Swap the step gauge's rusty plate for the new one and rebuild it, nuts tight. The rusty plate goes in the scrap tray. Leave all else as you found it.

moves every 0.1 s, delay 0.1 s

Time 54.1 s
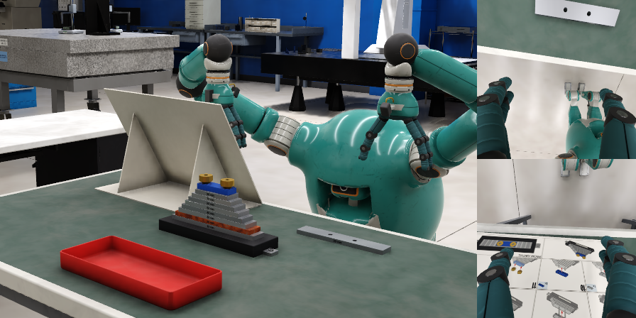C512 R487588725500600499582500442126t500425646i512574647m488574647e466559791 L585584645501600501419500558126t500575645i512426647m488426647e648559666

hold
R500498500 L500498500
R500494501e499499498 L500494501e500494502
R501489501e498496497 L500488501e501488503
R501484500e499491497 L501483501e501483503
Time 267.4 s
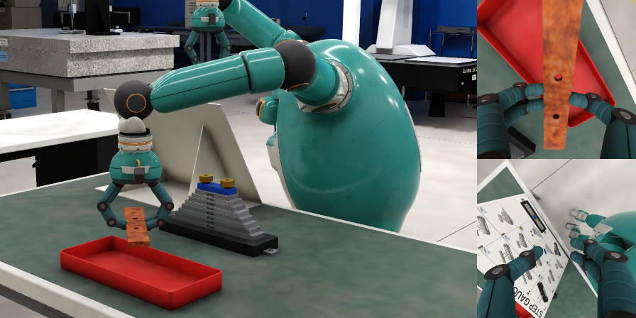C512 R480540743500600500594500534040t500471645i512528646m488528647e484498816 L454602571500600500404500473029t500524629i512478631m488478631e523529595

L502506488500450500500
L501501494500469500500
hold
hold
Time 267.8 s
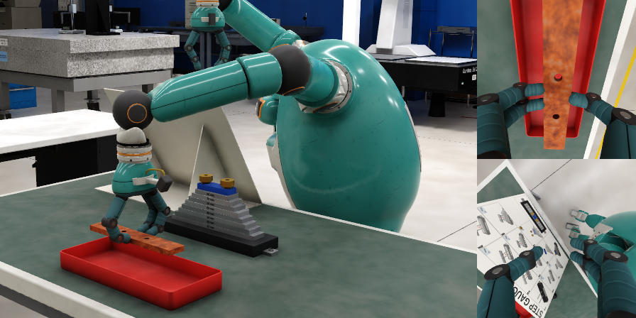C512 R480540743500600500594500534040t500471645i512528646m488528647e484498816 L454605567501600501435501424029t500524629i512478631m488478631e521531596

hold
L501506501
L502515502
L502524502499501500500
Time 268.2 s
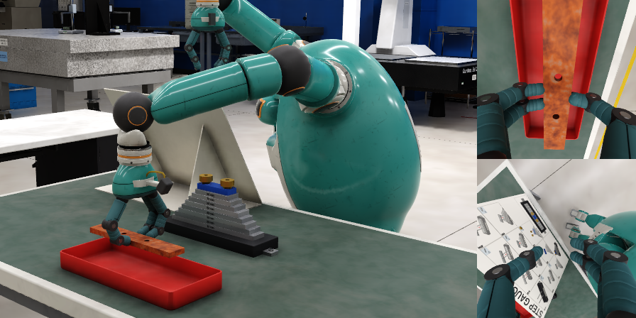C512 R480540743500600500594500534040t500471645i512528646m488528647e484498816 L454608567501600500435501424029t500524629i512478631m488478631e521531596

L502529502
Re500500500 L501526502500500501500e494505501
L500519501
L499511500
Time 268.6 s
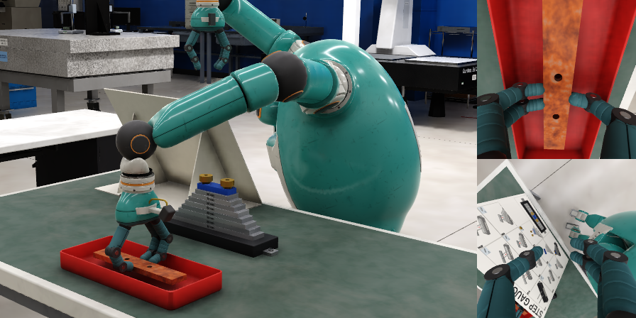C512 R480540743500600500594500534040t500471645i512528646m488528647e484498816 L455620567500600500435500424029t500524629i512478631m488478631e519534595

L501508500
L501504500
hold
hold
hold
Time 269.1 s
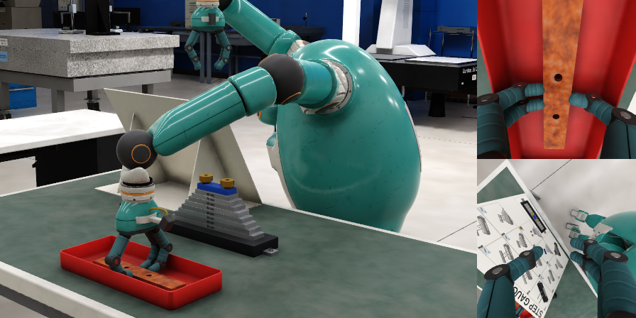C512 R480540743500600500594500534040t500471645i512528646m488528647e484498816 L455623567500600500435500424029t500524629i512478631m488478631e518535596

L500501500t500487493i500510496m500511495
L500500500t500499500i500501500m500501500
Lt500502500i500499500m500499500
Lt500502499i500497500m500497500
Lt500503499i500496500m500496500
Lt500507500i500492500m500492500
Lt500508500i500492499m500492499
L500500500t500509500i500491499m500491499
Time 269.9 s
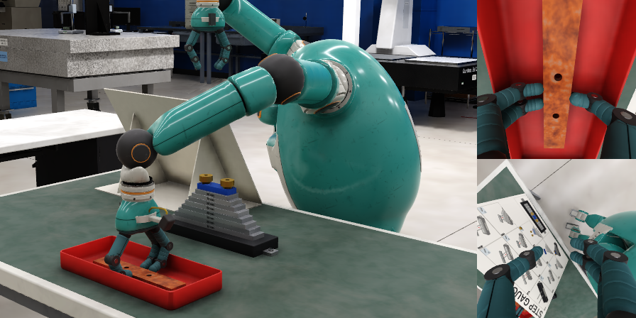C512 R480540743500600500594500534040t500471645i512528646m488528647e484498816 L455623567500600500435500424034t500526629i512475631m488475631e518535596

L501496500i500490500m500490500
L501490500t500510501i500490501m500490501
L501479500t500509501i500491501m500491501
L500467500
